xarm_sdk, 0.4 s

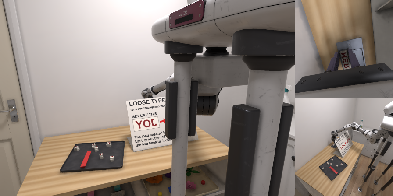R 870 -25 844, 1 -21 -98, -100 -1 0, 30. Base. Camera -359 401 1358, 93 -29 -25, -30 -95 -3
arm.set_servo_cartesian([870.4, -24.6, 844.1, -179.8, -12.2, -89.3])
arm.set_gripper_position(230)
base.move(0.0, 0.0, 0.0)

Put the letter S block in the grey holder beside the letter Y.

arm.set_servo_cartesian([860.2, 18.5, 878.6, -179.7, -12.2, -88.3])
base.move(-0.1, 0.0, 0.0)
